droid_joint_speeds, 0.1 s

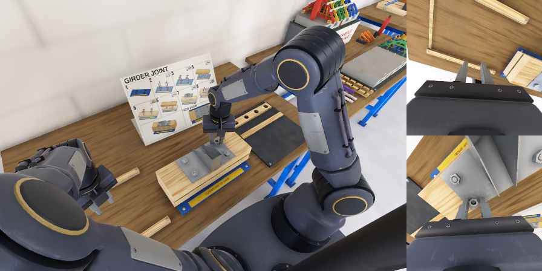R joints -47 47 -43 104 15 44 29, 447 -104 114, 0 0 -100, 45 89 0, 26. L joints 13 12 -1 114 -25 52 21, 376 326 171, 0 0 -100, 35 -94 0, 29. Torso joints 582. Base. Camera 33 234 760, 54 -36 -76, -52 -85 3

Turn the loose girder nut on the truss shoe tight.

[0.35, -0.19, 0.52, 0.00, -0.59, -0.04, -1.48, 0.76, 0.00, 0.00, 0.00, 0.00, 0.00, 0.00, 0.00, 0.74, 0.000, 0.000, 0.000, 0.00]
